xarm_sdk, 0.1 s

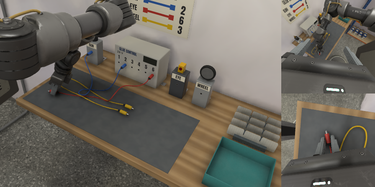R 439 -15 867, -10 37 -92, 96 27 0, 18. L 332 3 1368, 30 -69 -66, -95 -30 -12, 110. Base. Camera -284 -674 1618, 73 27 -63, 39 -92 6
right.set_servo_cartesian([439.5, -15.1, 866.9, -180.0, -22.5, 105.4])
right.set_gripper_position(143)
left.set_servo_cartesian([331.9, 3.4, 1368.1, -169.6, -47.7, -80.1])
left.set_gripper_position(850)
base.move(0.0, 0.0, 0.0)

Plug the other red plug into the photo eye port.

right.set_servo_cartesian([439.4, -15.0, 866.9, -179.9, -22.5, 105.4])
right.set_gripper_position(0)
left.set_servo_cartesian([331.7, 3.1, 1368.2, -169.5, -47.7, -80.1])
base.move(0.1, 0.0, 0.0)
